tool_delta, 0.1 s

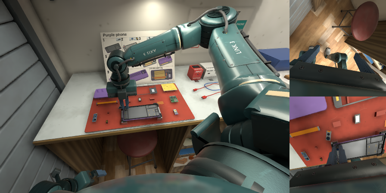R -88 380 364, 1 100 -1, 99 0 15, 9. L -220 603 121, 24 92 31, 72 -38 58, 110. Base. Head -37 42. Camera 1291, 0 67 75, 100 0 0

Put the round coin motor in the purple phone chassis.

R500500504500500500499 B500500500 E500500
